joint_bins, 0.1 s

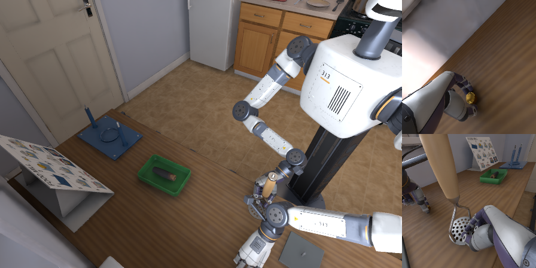R joints 38 9 -93 105 -17 -93 145, 424 113 14, 42 54 -73, 79 -61 0, 0, tips 19 36 122, 17 55 122, 7 43 73, -10 41 64, -21 39 58. L joints 88 41 -123 97 37 -55 104, 593 241 16, 1 0 -100, -95 -31 -1, 35, tips 15 -22 124, 24 -72 125, 6 -71 125, -10 -40 66, -21 -39 59. Torso joints 674. Base. Camera 829 372 854, -31 -61 -73, -89 45 0

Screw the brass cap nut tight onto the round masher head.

128 128 128 128 128 128 128 23 128 128 128 128 128 128 128 128 128 128 128 128 128 128 128 128 128 128 128 128 128 128 73 128 127 128 128 129 128 128 129 128 128 128 128 128 128 128 128 128 128 128
